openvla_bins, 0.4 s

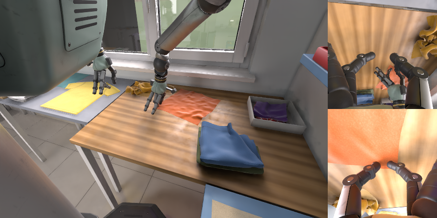R -27 -33 852, -6 77 63, -49 53 -69, 12, tips 0 -13 145, 23 103 129, 0 17 147, -23 104 128. L -271 -131 766, 17 78 60, 34 -62 71, 28, tips 0 24 145, 23 -98 133, 0 -22 147, -23 -103 129. Base. Camera 482, -5 -81 -58

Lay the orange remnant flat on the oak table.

91 132 124 128 123 125 27 128 128 128 128 128 128 128 126 127 128 128 128 128 128 128 128 128 128 59 128 128 128 128 128 128 128 128 128 128 128 128 128 128 128
